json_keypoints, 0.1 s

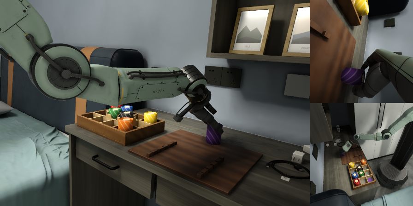R 727 -458 72, 36 -63 -68, 87 50 -1, 36, tips 20 19 149, 19 96 150, 8 52 90, -13 48 79. Camera -85 -465 311, 94 27 -21, 29 -96 6
{"arm": {"points": [683.7, -381.6, 154.0, 702.6, -471.7, 72.1, 751.4, -443.6, 71.7], "thumb": [19.7, 18.5, 149.0], "index": [19.1, 95.7, 150.5], "middle": [8.3, 52.3, 89.7], "ring": [-13.4, 48.3, 79.3]}}

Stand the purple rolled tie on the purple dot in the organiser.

{"arm": {"points": [683.9, -381.7, 154.0, 705.7, -470.1, 72.0, 748.7, -445.3, 71.7], "thumb": [19.7, 22.6, 149.0], "index": [19.7, 89.4, 150.5], "middle": [8.3, 52.3, 89.4], "ring": [-13.4, 48.2, 79.3]}}
